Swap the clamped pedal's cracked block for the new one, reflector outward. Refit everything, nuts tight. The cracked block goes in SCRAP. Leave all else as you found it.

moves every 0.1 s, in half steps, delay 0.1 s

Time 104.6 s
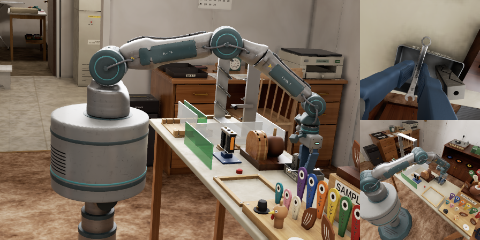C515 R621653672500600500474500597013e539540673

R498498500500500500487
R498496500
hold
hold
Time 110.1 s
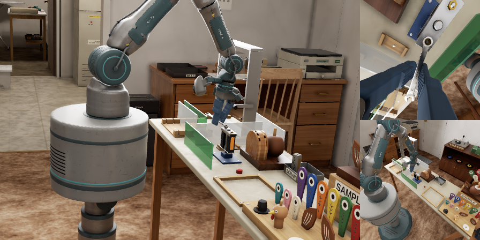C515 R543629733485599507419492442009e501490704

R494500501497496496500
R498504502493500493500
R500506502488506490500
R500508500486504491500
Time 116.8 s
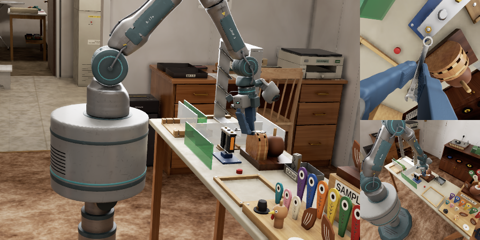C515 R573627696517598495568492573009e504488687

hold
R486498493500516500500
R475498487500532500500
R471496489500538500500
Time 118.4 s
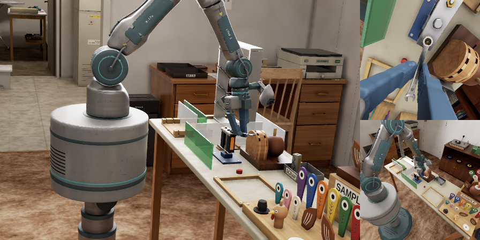C515 R566629695514599492585492553009e503488689

R493506497514506507500
R496508499514502509500
R498506502512496508500
R498502502507496503500
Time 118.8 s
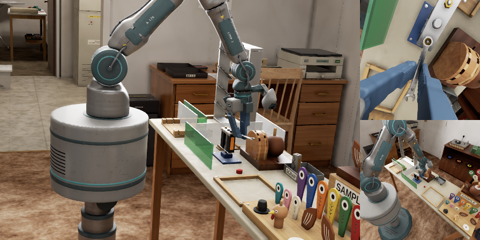C515 R566631695508600501586493550009e506489686

hold
hold
R498498500
R498498500500502500500
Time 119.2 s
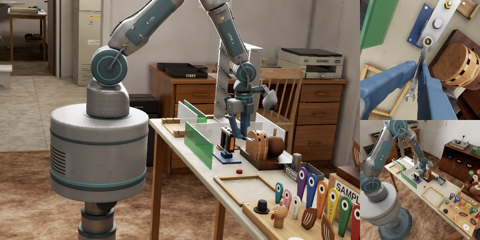C515 R566632695507600503586492551009e507490685

R491498496500512500500
R484498493500528500500
R476498491500546500500
R469496488500558500500
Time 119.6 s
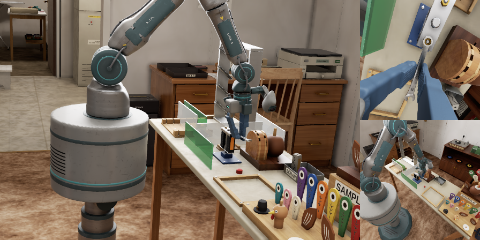C515 R565632694508600503590492542009e506489685

R463496491500564500500
R462496495500566502500
R461496500500566502500
R462496504500564502500
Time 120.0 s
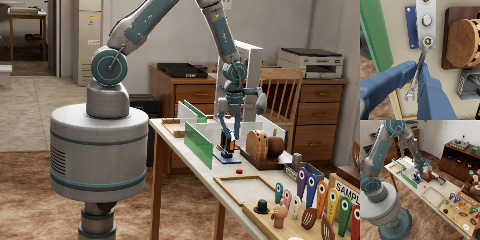C515 R558632692509600499600491496009e503487685

R463496510500564502500
R464496513500564502500
R468496515502558500500
R475496515502548500500
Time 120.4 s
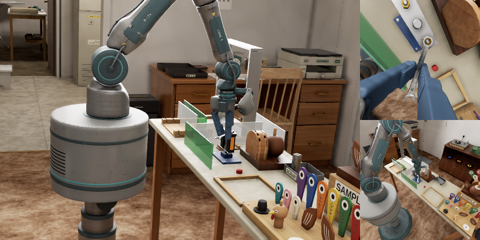C515 R550632694507600494583491444009e500485688

R482496512502534502500
R486494509500526502500
R487494509500520500500
R489496508500514500500
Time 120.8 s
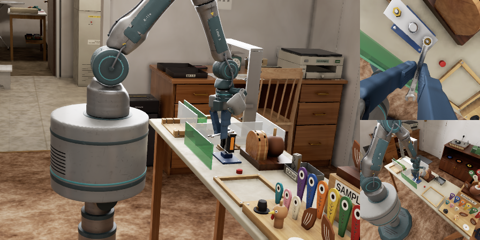C515 R548632696505600493568492427009e499485689

R491496506500508500500
hold
hold
R500494498500490500500
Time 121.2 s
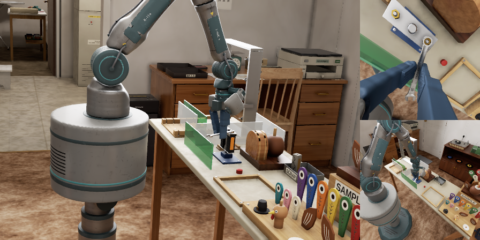C515 R547632696505600493565492424009e499485690

R503494495500478500500
R503494495500482500500
hold
R498494500
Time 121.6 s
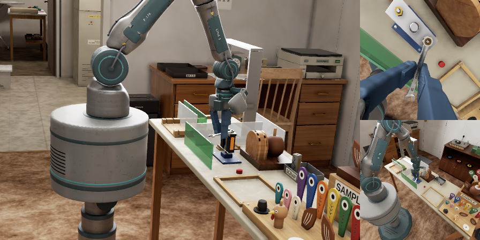C515 R548632696505600494572492431009e499485689

R496490501
R496488501
R498486500
R500478500
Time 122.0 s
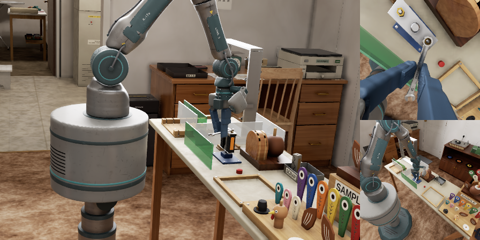C515 R548631696505600494572492431009e498484689

R498468500500496500500
R497464507500486500500
R498468513500472500500
R502480522500450500500
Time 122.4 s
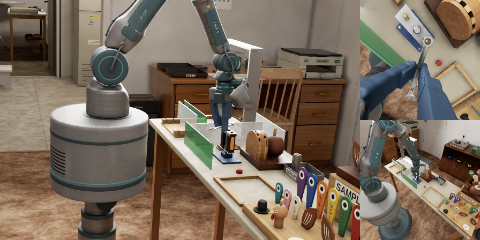C515 R548624697506600494577492437009e494481688

R504488532500430500500
R503494536500420500500
R503494536498418500500
R503494536498418500500
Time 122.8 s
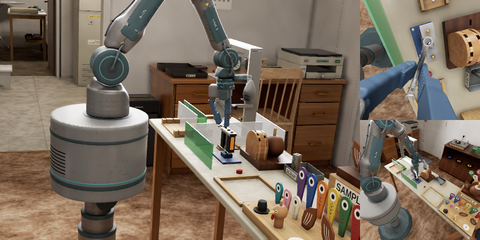C515 R549622702507600497597492477009e492480690

R504496538500416500500
R502496538500416500500
R502494538500416500500
R504494538500416500500
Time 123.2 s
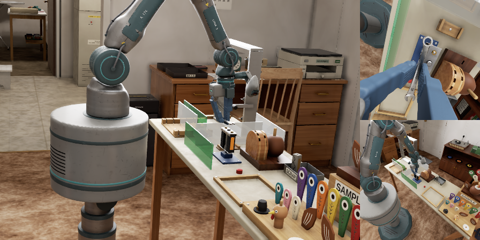C515 R550622710508600500592493538009e492481693

R504496542500416500500
R506500548500416500500
R507504554500416500500
R508508560500416498500
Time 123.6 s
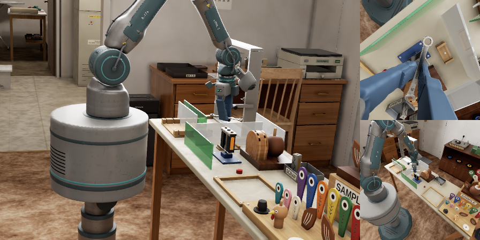C515 R552622721506600504545494589009e493482696

R511508563502416498500
R511510565502416500500
R511512565502416500500
R511522563502420498500
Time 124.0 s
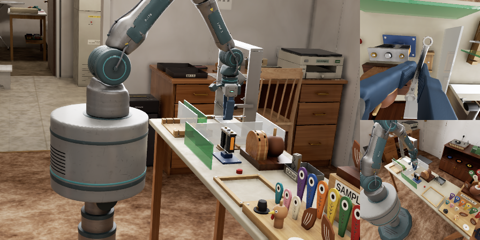C515 R555624735504600507483494598009e497487702

R507538556502430498500
R504562538502452498500
R502584520502474500500
R499590506500490500500
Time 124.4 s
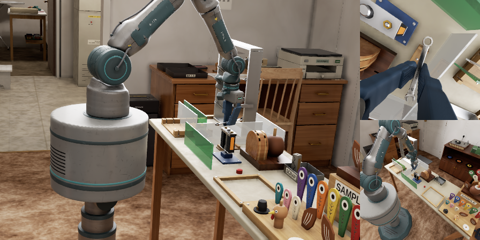C515 R556636746501600508442494581009e503495710

R500584500
R498562498
R498538498502500498500
R498516498
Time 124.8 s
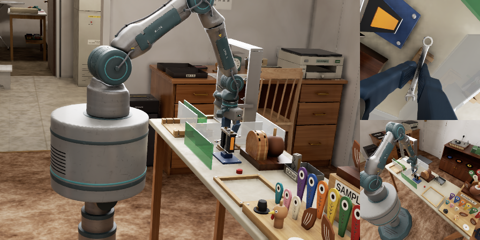C515 R557652746501600508440494580009e512506716

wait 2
R498496500
R498498500
R498506500
R498514500
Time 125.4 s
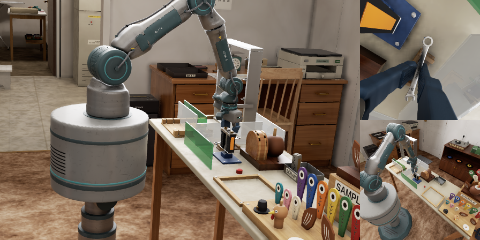C515 R557654746501600508440494580009e513508716

R498514500
R498510498
R498504498
hold
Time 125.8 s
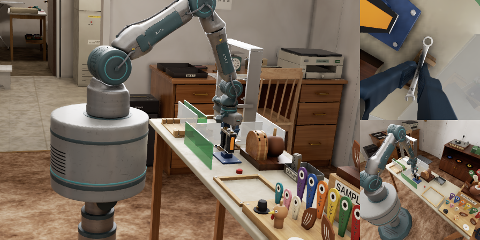C515 R557657746501600508440494580009e514510717

hold
R498498500500500500510
R498498500500500500504
R498492500
R498482500
R496474501
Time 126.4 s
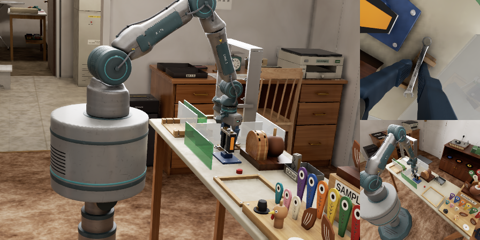C515 R557657746501600508440494580018e514510717

R496472501
R498478500
hold
hold
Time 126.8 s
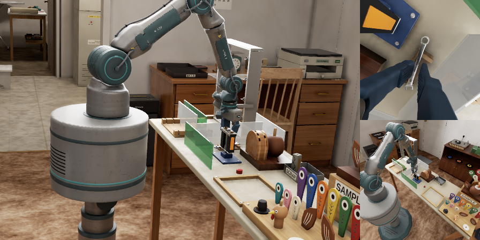C515 R556652746501600508440494580013e512507716

hold
R498484500500500500522
R498464500
R498436498
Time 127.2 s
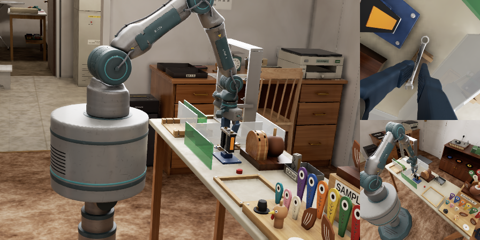C515 R557651747501600508440494580014e511506716

R498416498
R499400496500498500500
R500400490500492500500
R500422469500480502500
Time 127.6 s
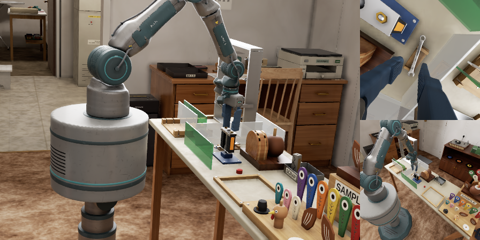C515 R557634746502600509439494579035e504495711

R501450447499466504500
R504476420499448504500
R506492397498434502500
R505498385498426502500
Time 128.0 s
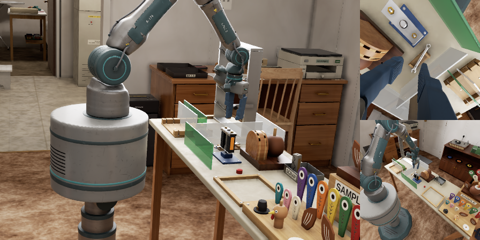C515 R557622735498600508422493562035e499488702

R505500383497424505500
R505500383495422503500
R505500383496422503500
R505500383496424503500
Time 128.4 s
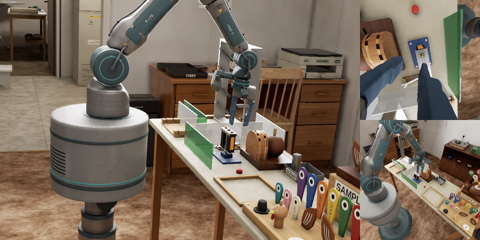C515 R559622710492600504401492510035e502487691

R507502382494424501500
R507514393494430499500
R503530405494438499500
R503560432496456501500
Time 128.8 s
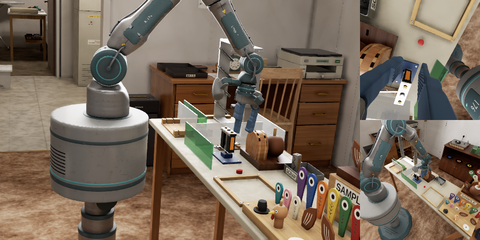C515 R560624686491600498410491457035e504487681

R502586459496472501500
R500594482496486499500
R499584494
R496562501500500498500
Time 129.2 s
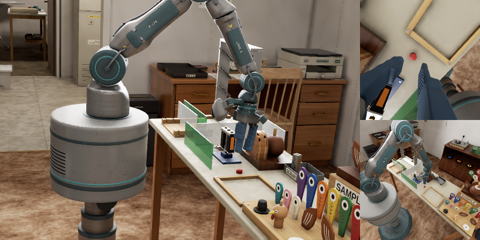C515 R561640675491599494423489437035e514497677

R496540501
R498516500
R498502500
hold
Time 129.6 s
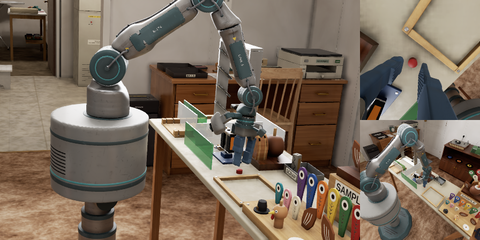C515 R561650675492599494423489437035e520503678

hold
R498506500
R496514501
R496526501
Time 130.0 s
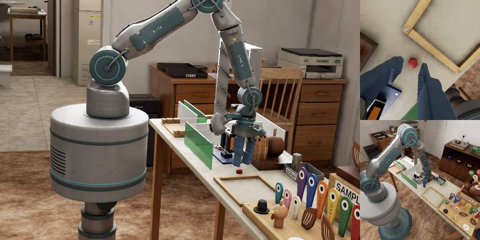C515 R561652675492599493423489437035e520504678

R498532500
R500526502
R503514504
R501504504
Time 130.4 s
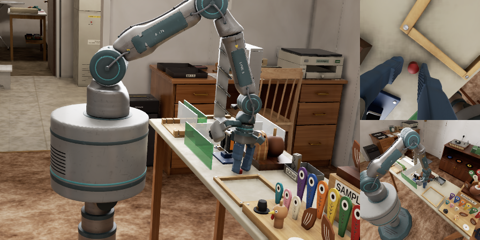C515 R561658675492599493423489437035e524508678

hold
R498498500
hold
R498498498500500500464
hold
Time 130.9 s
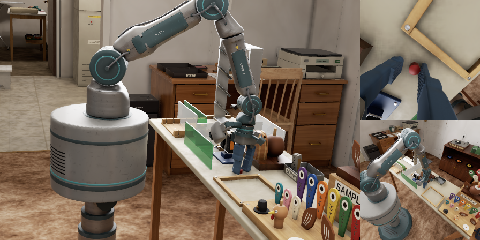C515 R562658676492599493423489437035e524509678

hold
hold
hold
hold
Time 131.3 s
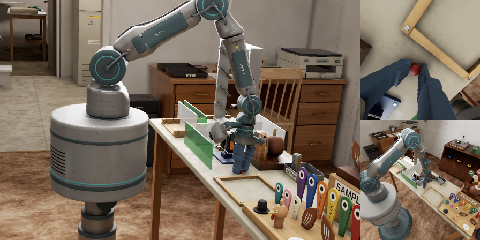C515 R562658675492599493423489437020e524509678

R498494500
R498482500
R496464503
R495438513500504500500
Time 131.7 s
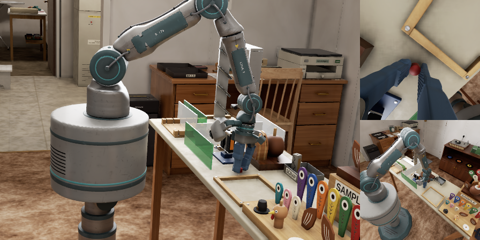C515 R562656676492599493423489437020e524508678

R491416528500508500500
R487408546500512500500
R483410558500516500500
R482412563500516500500
